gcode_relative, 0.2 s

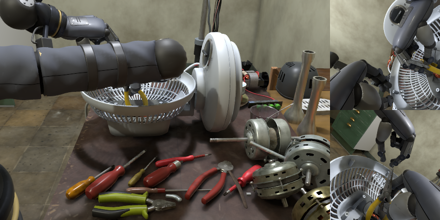R 607 51 92, -14 41 -90, -34 83 43, 0, tips 16 44 121, 23 52 124, 6 52 122, -10 43 56, -22 42 51. L 543 112 153, 25 48 -84, -89 -24 -40, 12, tips 15 -33 124, 23 -60 126, 7 -60 126, -10 -40 66, -22 -39 59. Camera 666 -646 396, 3 89 -45, 100 -2 2

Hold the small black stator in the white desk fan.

T1 G91 G1 X3.1 Y-13.6 Z-0.3 A-0.4 B-0.8 C-1.4 S0.0
T1 M100 (thumb) 0.6 3.3 -1.2
T1 M100 (index) -0.8 -2.7 -1.2
T1 M100 (middle) -0.5 -2.4 -1.2
T2 G91 G1 X0.0 Y0.0 Z0.0 A0.0 B0.0 C0.0 S12.0
